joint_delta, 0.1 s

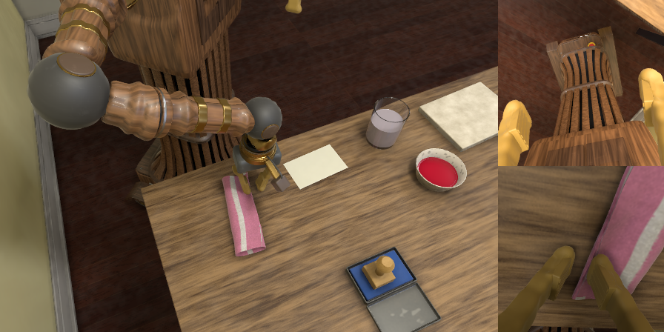R joints 112 63 42 115 87 64 -80, 373 -351 20, -7 -4 -100, -77 -63 8, 15. L joints 121 6 85 95 120 87 -93, 361 -50 294, 0 0 -100, 0 -100 0, 100. Torso joints 329. Camera 546 -746 709, -24 52 -82, 92 38 -3

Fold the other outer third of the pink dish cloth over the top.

R506506502506498499500500
